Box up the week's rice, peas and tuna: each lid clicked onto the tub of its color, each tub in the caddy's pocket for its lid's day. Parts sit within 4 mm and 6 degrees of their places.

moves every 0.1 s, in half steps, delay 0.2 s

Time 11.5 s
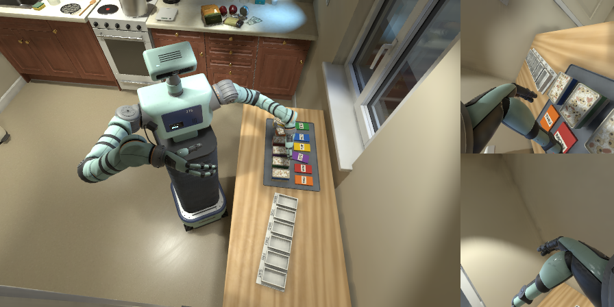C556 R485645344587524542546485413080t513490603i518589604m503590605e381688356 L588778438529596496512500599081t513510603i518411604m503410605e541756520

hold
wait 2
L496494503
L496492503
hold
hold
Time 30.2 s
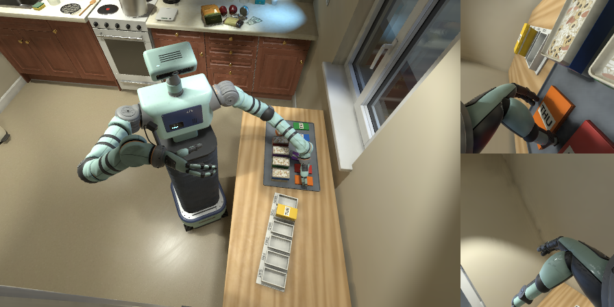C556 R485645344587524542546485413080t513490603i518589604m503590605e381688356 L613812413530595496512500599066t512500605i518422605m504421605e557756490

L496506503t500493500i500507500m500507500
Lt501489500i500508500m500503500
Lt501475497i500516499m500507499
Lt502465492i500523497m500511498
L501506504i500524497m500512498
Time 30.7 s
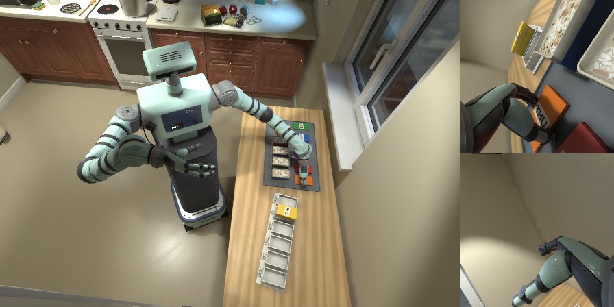C556 R485645344588524542546485413080t513490603i518589604m503590605e381688356 L613815413530595496512501599054t513494605i517427605m504428606e556757489

L501502504t502466491i500527496m500516497
L499482504
L498458509
L495434524502496500500t502464491i500525496
L490424539500494500500
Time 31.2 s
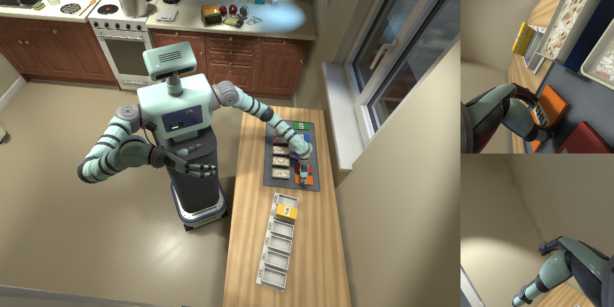C556 R485646343587524542546485413080t513490603i518589604m503590605e381688356 L613813413530595496512500599051t512492605i517429605m503428605e556757490

L481430559500492500500e496470572
L477442576500488500500
L475456589500486500500
L475470597500488502500
L475480599500488502500
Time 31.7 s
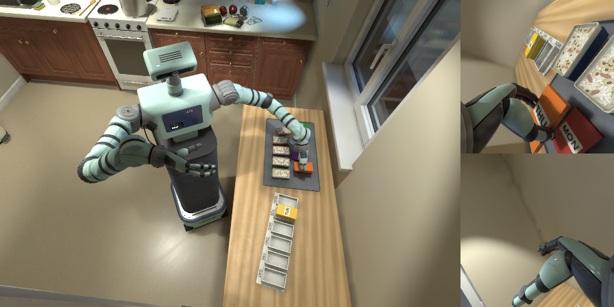C556 R485645344587524542546485413080t513490603i518589604m503590605e381688356 L609796428531595499503500600051t512493605i517429605m503428605e556749508

L475488599500486500500e448484576
L474492601500486500500e441488571
L472494602500488500500e438486566
L472496602500488500500e437484560
L474496601500486502500e434484554
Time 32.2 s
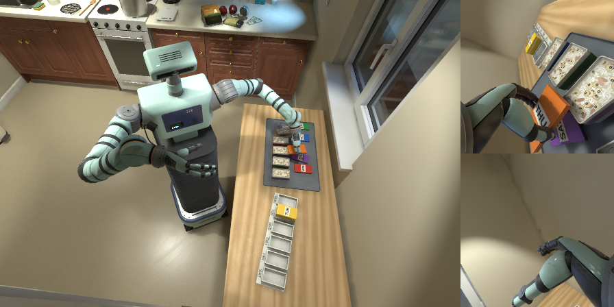C556 R485646344587524542546485413080t513490603i518589604m503590605e381688356 L603792455530595502491500600051t512493605i517429605m503428605e543742530

L474498601500486502500
L474498601502488500500
L474498595502488500500
L478498584500490500500e430516518
L482500563500494500500e441536502
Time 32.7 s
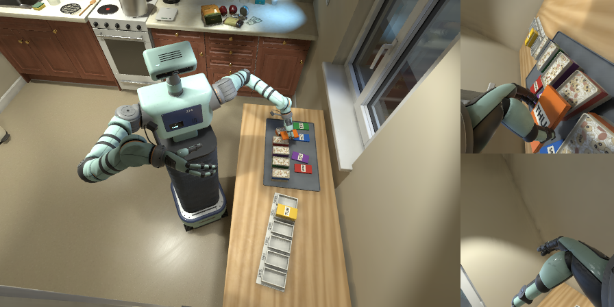C556 R485646344587524542546485413080t513490603i518589604m503590605e381688356 L596792483529595506479500598051t512493605i517429605m503428605e524738545

L488502541e460530496
L494502522502498500500e481516496
L496502509e493506497
hold
hold
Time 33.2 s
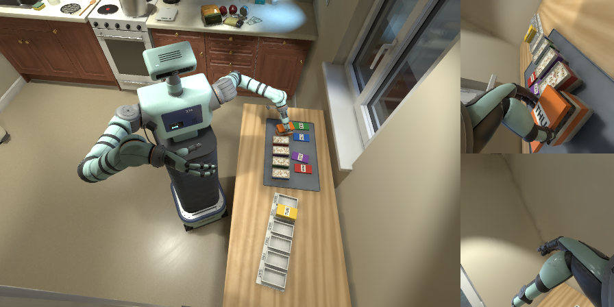C556 R485645344587524542546485413080t513490603i518589604m503590605e381688356 L592793496529595507475500597051t512493605i517429605m503428605e511742547

hold
L498506500498500500500
L498516502496502503500
L500516500
L500514500
L498514500
